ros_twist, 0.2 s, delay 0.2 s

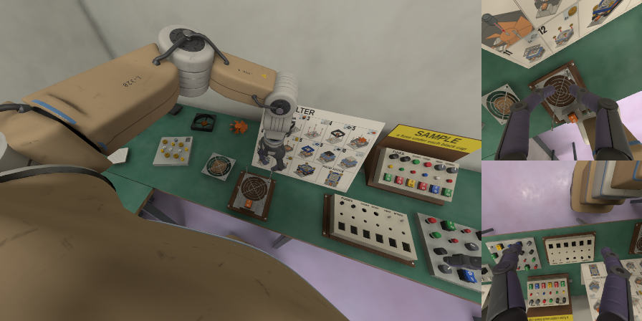R 271 -365 312, 0 0 -100, 0 100 0, 126, tips 0 -74 146, 0 74 147. L 426 95 133, 7 -2 -100, -30 -95 0, 22, tips 0 20 146, 0 -18 146. Base. Head 28 55. Camera 81 31 644, 50 27 -82, 47 -88 0

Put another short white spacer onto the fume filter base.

right_twist: {linear: {x: 0.000, y: 0.002, z: 0.001}, angular: {x: 0.00, y: 0.00, z: 0.00}}
right_gripper: {position: 0.126}
right_thumb: {thumb_x: 0.000, thumb_y: 0.000, thumb_z: 0.000}
right_index: {index_x: 0.000, index_y: 0.000, index_z: 0.000}
left_twist: {linear: {x: -0.037, y: 0.262, z: -0.020}, angular: {x: -0.03, y: 0.04, z: 0.81}}
left_gripper: {position: 0.022}
left_thumb: {thumb_x: 0.000, thumb_y: 0.000, thumb_z: 0.000}
left_index: {index_x: 0.000, index_y: 0.000, index_z: 0.000}
cmd_vel: {linear: {x: 0.000, y: 0.000}, angular: {z: 0.00}}
head: {pan: 0.00, tilt: 0.00}
